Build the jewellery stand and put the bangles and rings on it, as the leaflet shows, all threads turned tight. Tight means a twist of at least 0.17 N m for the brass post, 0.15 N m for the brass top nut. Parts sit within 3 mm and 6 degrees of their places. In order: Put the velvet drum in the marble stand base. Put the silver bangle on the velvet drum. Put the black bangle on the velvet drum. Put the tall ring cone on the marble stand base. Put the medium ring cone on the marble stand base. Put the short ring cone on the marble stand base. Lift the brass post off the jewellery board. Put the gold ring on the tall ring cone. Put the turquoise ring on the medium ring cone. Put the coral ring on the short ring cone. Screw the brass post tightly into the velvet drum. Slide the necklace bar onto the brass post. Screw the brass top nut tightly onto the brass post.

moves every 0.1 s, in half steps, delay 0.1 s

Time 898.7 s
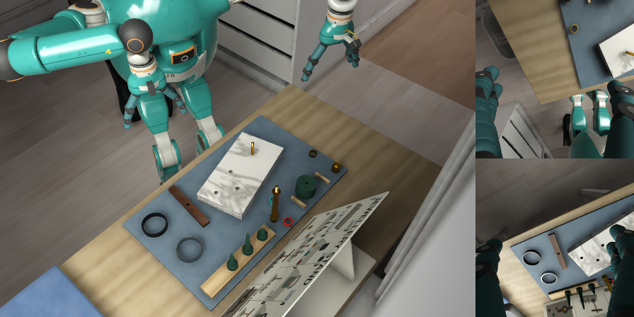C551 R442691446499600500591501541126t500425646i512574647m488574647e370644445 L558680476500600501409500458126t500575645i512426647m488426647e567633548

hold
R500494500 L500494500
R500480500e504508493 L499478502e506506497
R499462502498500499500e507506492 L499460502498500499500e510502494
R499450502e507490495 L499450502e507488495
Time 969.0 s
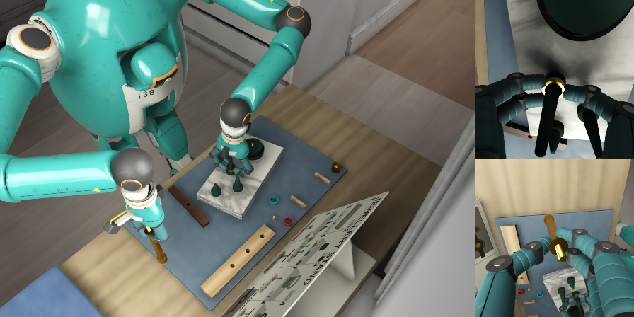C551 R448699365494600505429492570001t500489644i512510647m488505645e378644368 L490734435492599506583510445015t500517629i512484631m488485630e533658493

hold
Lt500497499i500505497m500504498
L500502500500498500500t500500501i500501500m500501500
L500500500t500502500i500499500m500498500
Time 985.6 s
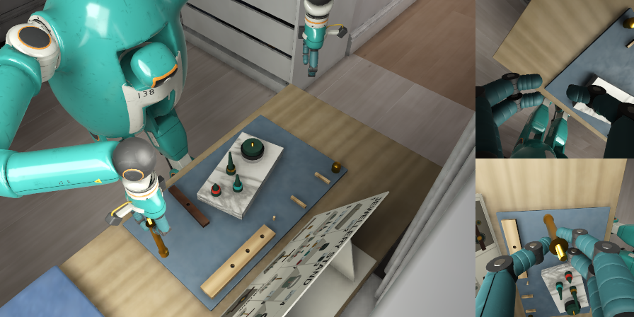C551 R450693368494600504427492567000t500489644i512510647m488504645e379643368 L547691490500600500494500400025t500522629i512479630m488479631e539625564

R563470595499464501500i500469481
R570478605500462500500e589482509
R573484608500462500500e594472515
R571482606500464500500e600480524
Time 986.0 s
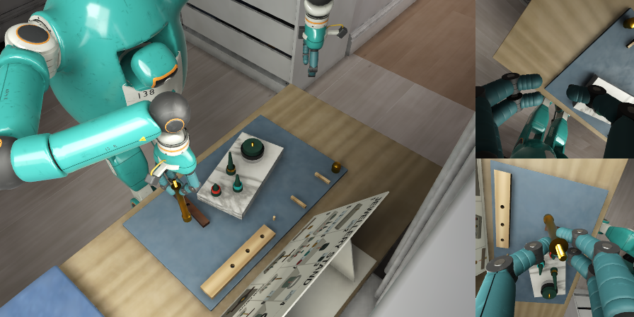C551 R466687392492600501410492542000t500489644i512510647m488504645e401639369 L547692490500600500494500400025t500522629i512479630m488479631e539625564

R571482609501462501500e601474533
R571482609501462499500e599468543
R570484608501462499500e599478552
R571484606500462500500e599488560
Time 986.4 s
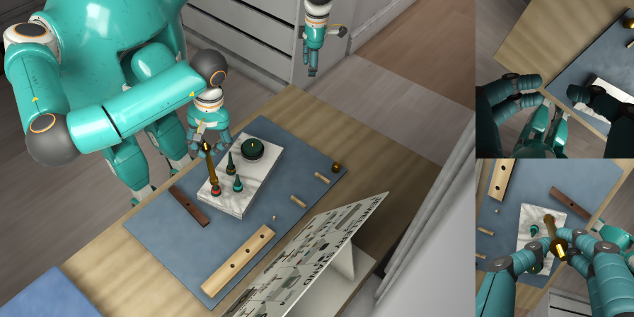C551 R482684415492600500401492515000t500489644i512510647m488504645e423634379 L547691490500600500494500400025t500522629i512479630m488479631e539625564

R571484606500462500500e597490570
R571484606501464499500e590488577
R567490605501464499500e582490582
R561500596499466499500e572494584
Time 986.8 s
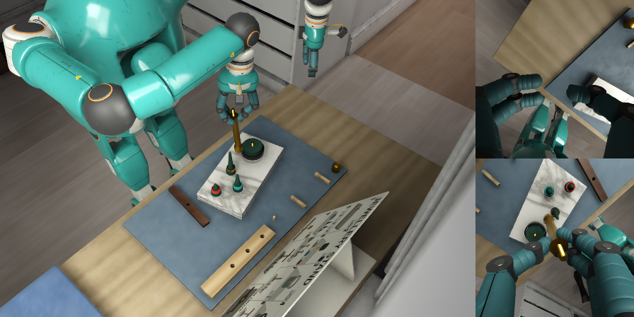C551 R496681436492600498401491490000t500489644i512510647m488504645e439632391 L547692490500600500494500400025t500522629i512479630m488479631e539625564

R549522575499472499500e551508568
R534542550501478499500e533520546
R518542524501486499500
R504534507
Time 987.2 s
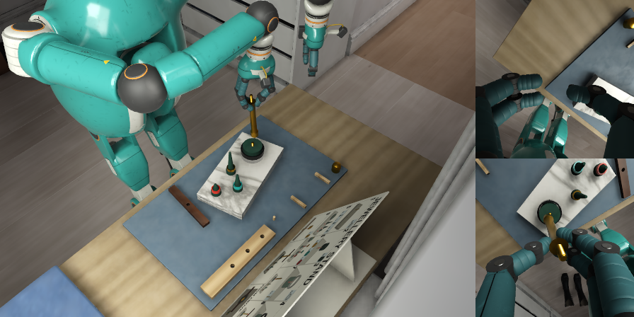C551 R506687450492600496405491470000t500489644i512510647m488504645e452634406 L547691490500600500494500400025t500522629i512479630m488479631e539625564

R500520500
hold
Rm500487494
hold
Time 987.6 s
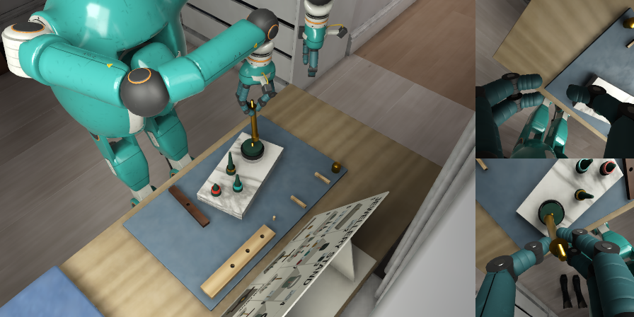C551 R506691450493600496405492469000t500489644i512510647m488504645e452637407 L547692490500600500494500400025t500522629i512479630m488479631e539625564

hold
R500502500499500501500
R500506500496500507500
R500508500493500510500
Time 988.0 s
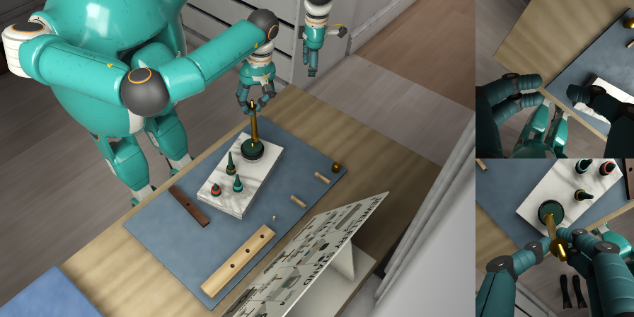C551 R506691450492600496405491469000t500489644i512510647m488504645e452637407 L547692490500600500494500400025t500522629i512479630m488479631e539625564

R500510500494500508500
R501510501
R500510500
R500510500
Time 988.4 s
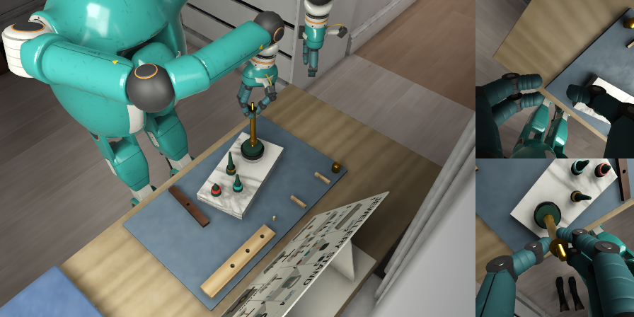C551 R506694450487599493406485470000t500489644i512510647m488504645e454637410 L547692490500600500494500400025t500522629i512479630m488479631e539625564

R500510500
R500508500
R500498500
hold
hold
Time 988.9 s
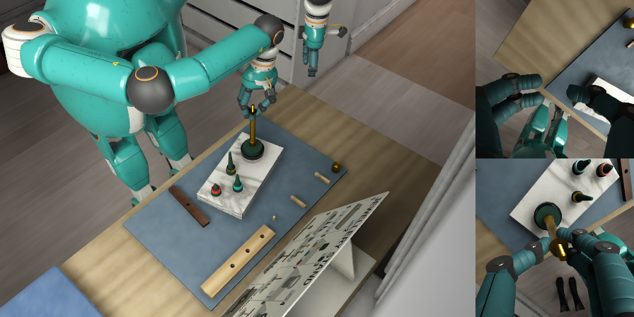C551 R506695450487599493406485470000t500489644i512510647m488504645e454638410 L547692490500600500494500400025t500522629i512479630m488479631e539625564

hold
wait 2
R499500501499524496500
R500500500497550491500
R499500499497578489500
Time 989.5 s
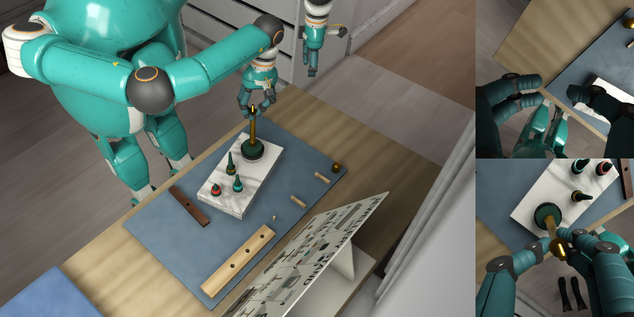C551 R506695450487599493404486477000t500489644i512510647m488504645e454638410 L547692490500600500494500400025t500522629i512479630m488479631e539625564

R500500497496598484500
R500500497499608484500e484502474
R499500496502612484500
R497500497500612489500
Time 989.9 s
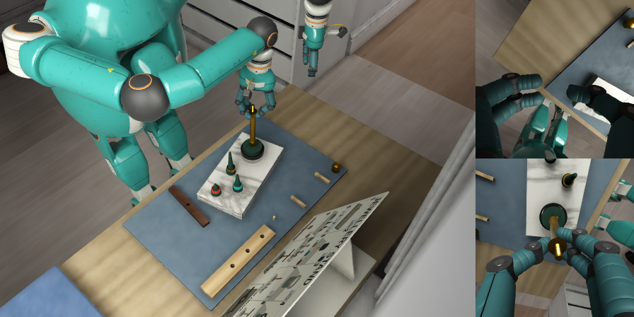C551 R506695450494600498410496543001t500489645i512510647m488504645e451639405 L547691490500600500494500400025t500522629i512479630m488479631e539625564

R497500497502610493500e492500486
R497500497502610496500
R497500497500612500500t500529482m500489494
R497500497500612500500
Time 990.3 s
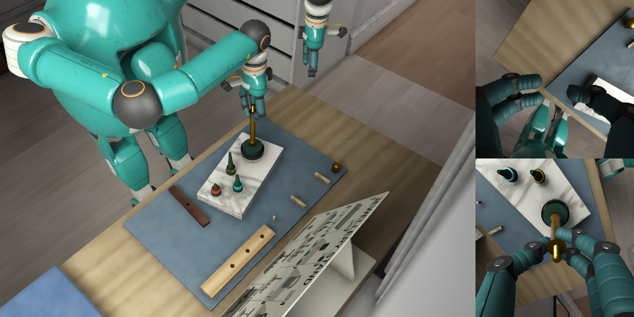C551 R506695449500600501482499598000t500489645i512509646m488503645e449640401 L547692490500600500494500400025t500522629i512479630m488479631e539625564

R496500498499610499500e497496497
R496500501499610499500
R496500501500610500500
R496500501501612501500
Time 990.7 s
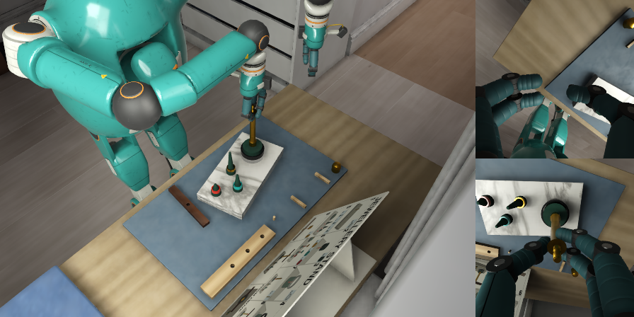C551 R505695449500600500552499586000t500489645i512509646m488503645e449640401 L547691490500600500494500400025t500522629i512479630m488479631e539625564

R496500501500610500500e500496500
R496500504499610501500
R496500504499612501500
R497500506501612501500
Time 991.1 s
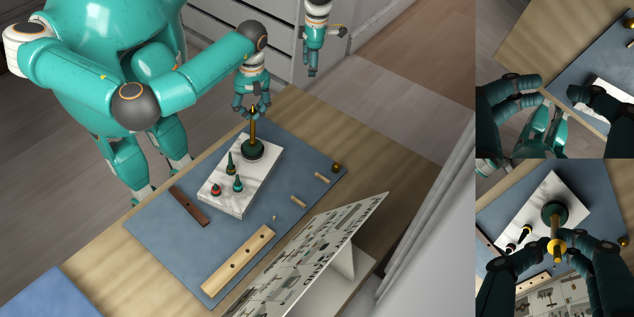C551 R505695449501600500598499519000t500489645i512509646m488503645e448640401 L547691490500600500494500400025t500522629i512479630m488479631e539625564

R497500506501610501500e501498501
R497500506501610501500
R500500506500610500500
R500500506501610501500
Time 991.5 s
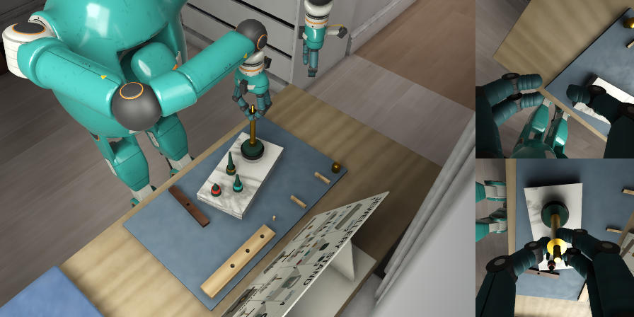C551 R505695450501600500573499431000t500489645i512509646m488503645e449640401 L547692490500600500494500400025t500522629i512479630m488479631e539625564

R500500506501610501500e504496504
R501500504501612501500
R503500506501610501500
R501500504503610500500
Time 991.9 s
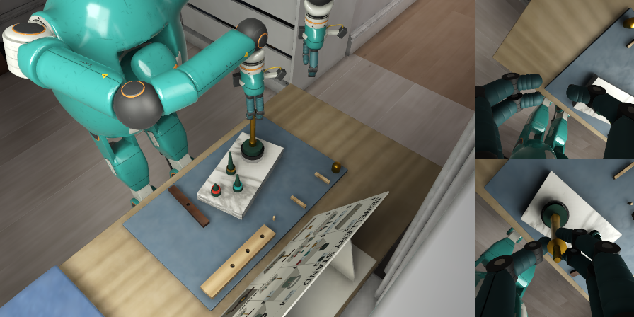C551 R505696450500600499498499400000t500489645i512509646m488503645e449640402 L547692490500600500494500400025t500522629i512479630m488479631e539625564

R503500503503602500500
R503500503501566501500e500496503
hold
hold
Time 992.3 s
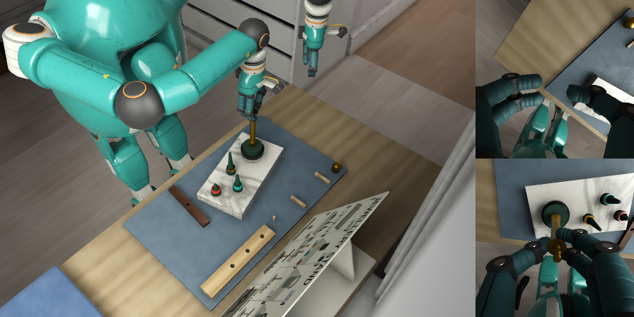C551 R506696450500600499442499419001t500489645i512510646m488503645e450640403 L547691490500600500494500400025t500522629i512479630m488479631e539625564

R500500503501500499500
hold
hold
R500498500500500500500
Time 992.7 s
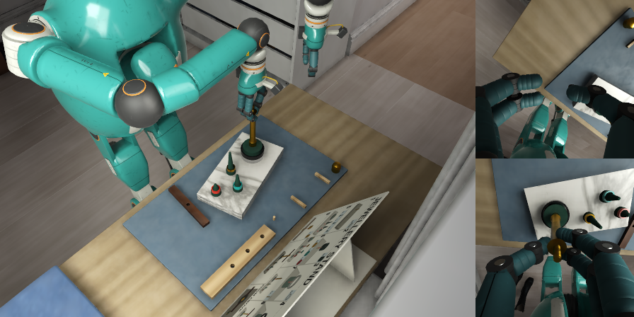C551 R506696450500600499441499419001t500489645i512510646m488503645e450640402 L547692490500600500494500400025t500522629i512479630m488479631e539625564

hold
hold
hold
R500500503501496499500t500525485i500474485m500491495
R500502503503490500500t500511495i500488495m500496498
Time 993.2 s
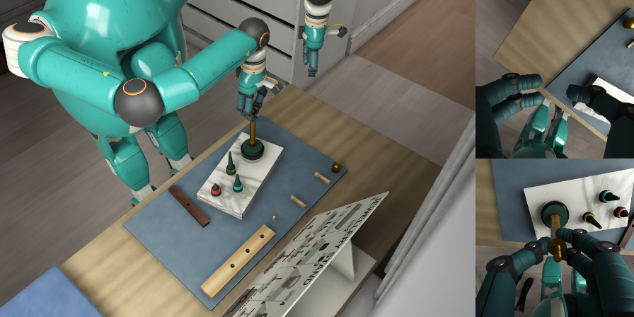C551 R506696450500600498441499419000t500489645i512509646m488503645e450640403 L547692490500600500494500400025t500522629i512479630m488479631e539625564

R500502503503480500500t500499500i500501500m500501500
R501502501503464500500t500498500i500501500m500502500
R500502500500430500500t500497500i500502500m500503500
R499504499500398500500t500496500i500502499m500504500
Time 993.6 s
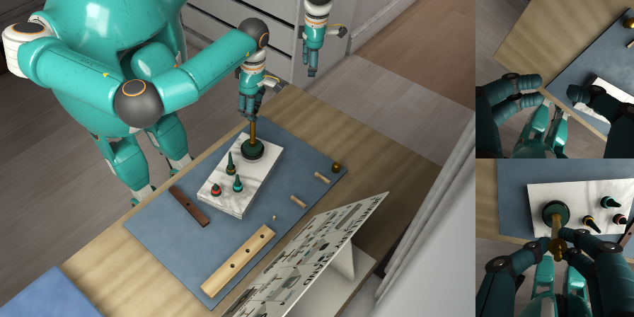C551 R505695451500600500454500411004t500487645i512513647m488504645e449640402 L547691490500600500494500400025t500522629i512479630m488479631e539625564

R500502497500384500500t500495500i500503499m500513501
R502500496500382500500t500497500m500516502e497496497
R502500496499380499500m500518503
R502500496499380499500m500515503
